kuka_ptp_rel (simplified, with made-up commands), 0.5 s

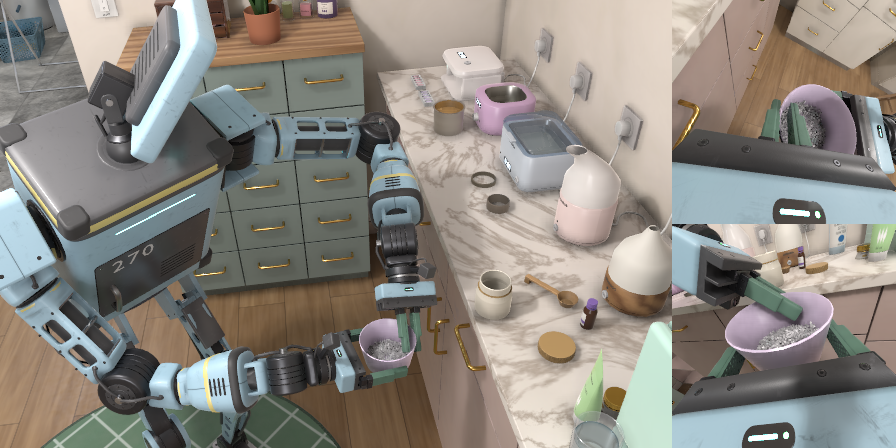R joints 56 -10 -42 73 -118 29 -49, 554 219 859, 42 90 -14, 91 -42 0, 100. L joints 97 64 -86 107 -109 28 21, 585 247 875, 59 -50 -63, -52 -84 18, 12. Torso joints 401. Camera 1103 -377 1792, -60 53 -60, 69 72 -6

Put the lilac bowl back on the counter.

R: PTP_REL {A1 0.09, A2 0.00, A3 0.03, A4 0.01, A5 0.24, A6 0.23, A7 -0.03}
R: GRIP(110.0)
L: PTP_REL {A1 -0.04, A2 0.01, A3 0.05, A4 0.02, A5 -0.04, A6 0.02, A7 0.03}
L: GRIP(8.0)
